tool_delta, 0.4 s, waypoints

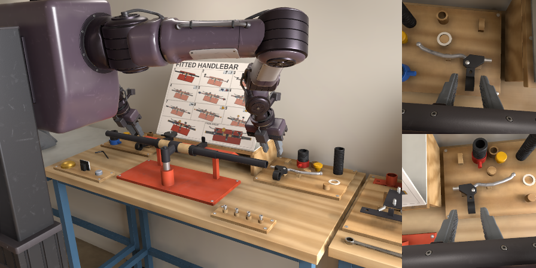R 199 430 1093, 28 87 41, 83 -1 -56, 36. L -285 469 1448, 28 86 42, 82 1 -57, 35. Base. Camera 545, -2 32 95, 100 5 0

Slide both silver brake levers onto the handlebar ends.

R500508548500501500499 L499500501500500500500 B500500500
